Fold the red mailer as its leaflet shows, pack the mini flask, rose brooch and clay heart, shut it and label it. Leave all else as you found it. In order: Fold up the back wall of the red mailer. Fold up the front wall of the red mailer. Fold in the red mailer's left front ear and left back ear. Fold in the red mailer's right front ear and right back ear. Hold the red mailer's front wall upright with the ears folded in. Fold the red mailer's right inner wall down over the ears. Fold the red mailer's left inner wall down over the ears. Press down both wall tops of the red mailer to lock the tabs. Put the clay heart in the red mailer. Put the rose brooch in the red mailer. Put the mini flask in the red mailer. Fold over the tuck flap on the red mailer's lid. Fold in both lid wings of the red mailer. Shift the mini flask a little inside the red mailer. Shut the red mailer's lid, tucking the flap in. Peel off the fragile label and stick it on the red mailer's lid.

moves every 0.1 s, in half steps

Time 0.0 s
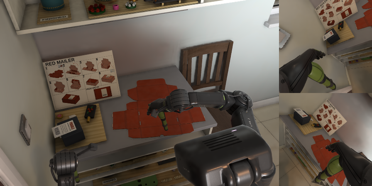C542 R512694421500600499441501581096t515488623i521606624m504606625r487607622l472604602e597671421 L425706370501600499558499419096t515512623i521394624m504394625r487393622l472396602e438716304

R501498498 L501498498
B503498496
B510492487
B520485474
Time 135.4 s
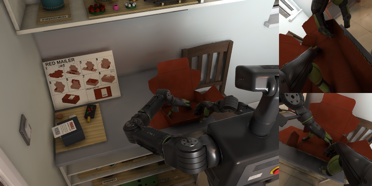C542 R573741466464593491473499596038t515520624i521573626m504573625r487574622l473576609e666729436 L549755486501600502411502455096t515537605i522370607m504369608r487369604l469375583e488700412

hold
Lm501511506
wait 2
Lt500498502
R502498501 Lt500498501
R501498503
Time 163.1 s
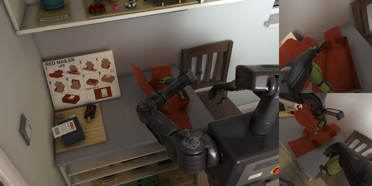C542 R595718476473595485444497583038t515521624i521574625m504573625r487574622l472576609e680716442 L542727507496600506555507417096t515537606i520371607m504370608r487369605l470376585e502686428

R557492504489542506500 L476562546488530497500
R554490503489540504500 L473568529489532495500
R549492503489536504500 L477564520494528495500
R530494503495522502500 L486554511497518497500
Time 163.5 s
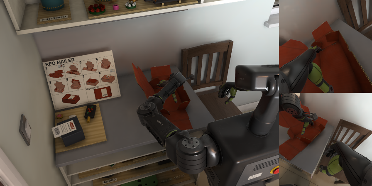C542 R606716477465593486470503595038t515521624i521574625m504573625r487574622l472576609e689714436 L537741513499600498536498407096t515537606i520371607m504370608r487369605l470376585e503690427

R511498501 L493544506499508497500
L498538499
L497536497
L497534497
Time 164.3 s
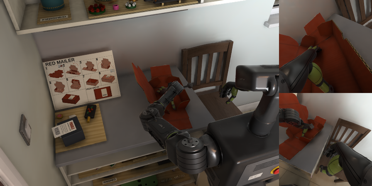C542 R607716477465593487471503596038t515521624i521574625m504573625r487574622l472576609e689714435 L537755514500600499534500406096t515537606i520370606m503367606r487369605l470376585e506698426

Lt499499500i501500501
Lm501504503
Lt500499501m501504504
Lm501505504
Lt501499501m501505505
Lm501506505
R496500500
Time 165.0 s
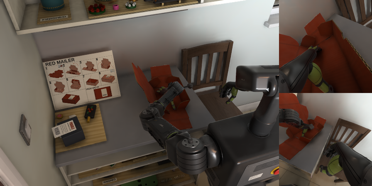C542 R607716477465593487471503596038t515521624i521574625m504573625r487574622l472576609e689714436 L537755514499600500534500406096t515537606i521370607m504367607r487369605l470376585e505697426

Lm501507505
R498498499
Lm500507505
Lm500508505
hold
L498516495496500498500m501509505
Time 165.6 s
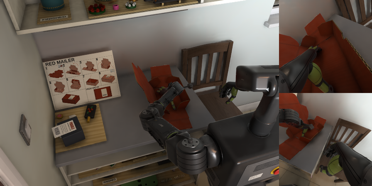C542 R607716477465593487471503596038t515521624i521574625m504573625r487574622l472576609e689714436 L537755514499600500534501406096t515537606i521370607m504368607r487369605l470376585e505697426

L500516487496508498500
L502516472496524498500t501498502m501509505
L504516462496534500500
L505516460494538499500
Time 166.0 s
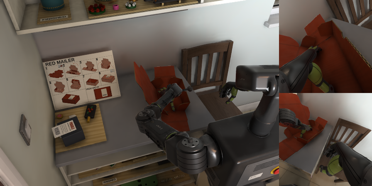C542 R607716477465593487471503596038t515521624i521574625m504573625r487574622l472576609e689714436 L537755512499600501523501403096t517537605i521370607m503368607r487369605l470376585e500698423

L505516460496540500500m502510506
L506516459496540500500t498498503
L507516461494540499500
L507516466496540500500t497497502m502511505
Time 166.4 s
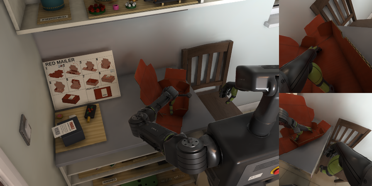C542 R607716477465593487471503596038t515521624i521574625m504573625r487574622l472576609e689714436 L539755504499600501491501400096t518537606i521370607m503368608r487369605l470376585e492698418

L506518468496540500500t496497502
L507518470496542500500e483492490
L507518470496542500500t495497502m503510505
L507518470495540502500
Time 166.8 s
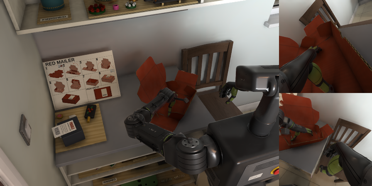C542 R607716477465593487471503596038t515521624i521574625m504573625r487574622l472576609e689714436 L542755500499600502463501407096t516537606i521370607m503370608r487369605l470376585e488696415

L507518470495540502500
L507518470493542501500
L507518470493542501500
L507518470495540502500m504508505
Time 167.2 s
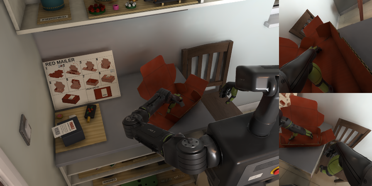C542 R607716477465593487471503596038t515521624i521574625m504573625r487574622l472576609e689714436 L544755495500600502437501422096t514536606i521370607m503371608r487369605l470376585e486695414

L507518470494540504500
L508518468494542504500m504507505
L510520469494542504500m503506505
L509520471494542504500t499498502
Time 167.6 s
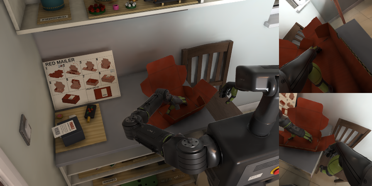C542 R607716477465593487471503596038t515521624i521574625m504573625r487574622l472576609e689714436 L546755490500600503418502443096t514536606i521370607m504371609r487369605l470376585e487696414

L505520474494532504500m503506505
L501520483494518504500m503506505
hold
Lt500498502m502506504
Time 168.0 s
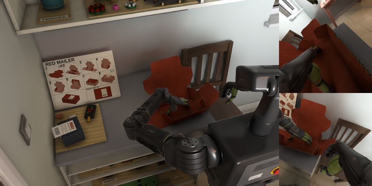C542 R607716477465593487471503596038t515521624i521574625m504573625r487574622l472576609e689714436 L547755488501600502411502454096t514536606i521370607m505371609r487369605l470376585e488697414

Lm502505504
hold
L498518490496502505500t500498501m502505503
L499516484497510503500
L503516470497524503500
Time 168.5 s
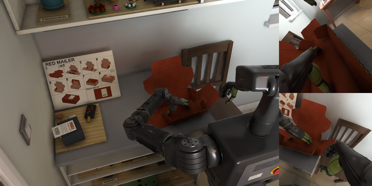C542 R607716477465593487471503596038t515521624i521574625m504573625r487574622l472576609e689714436 L547755487501600502409502458096t514536606i521370607m504371609r487369605l470376585e487697414

L503516469496526505500t500499502m502504503
Lt501499502
Lm502504503
hold
Lm502503502
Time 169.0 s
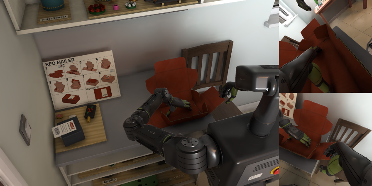C542 R607716477465593487471503596038t515521624i521574625m504573625r487574622l472576609e689714436 L548755485501600502406502466096t515536607i521370607m504370609r487369605l470376585e487697414

R485502495
R460508491497500501500
R434514485 Lt501499501
R416520481
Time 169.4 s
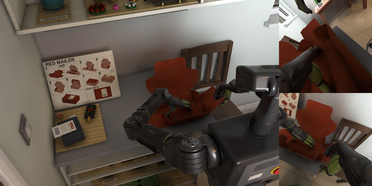C542 R599718476465592485471504596038t515521624i521574625m504573625r487574622l472576609e682717439 L548755485501600502406502466096t515536607i521370607m504370608r487369605l470376585e487697414

R408522480
R410522481
R418524478 Lm502502503
R433532474502500501500
